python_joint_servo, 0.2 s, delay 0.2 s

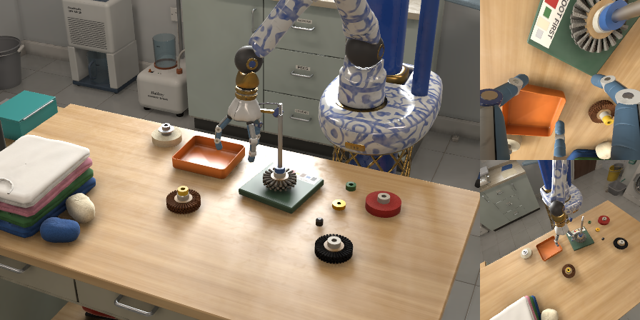R joints 9 27 -26 115 24 36 -38, 446 -220 95, 13 -3 -99, 97 -22 13, 109, tips 0 -63 147, 54 31 147, -54 31 147. Torso joints 574. Base. Camera 2023 522 1105, -77 -37 -52, -42 91 -2
arm.servo_j([0.159, 0.468, -0.458, 1.999, 0.414, 0.629, -0.666])
arm.gripper.move(0.109)
arm.move_thumb(0.000, -0.063, 0.147)
arm.move_index(0.054, 0.031, 0.147)
arm.move_middle(-0.054, 0.031, 0.147)
torso.move(0.574)
base.move(0.000, 0.000, 0.000)

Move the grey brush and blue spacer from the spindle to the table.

arm.servo_j([0.005, 0.263, -0.469, 2.316, 0.359, 0.450, -0.551])
arm.gripper.move(0.110)
arm.move_index(0.055, 0.031, 0.147)
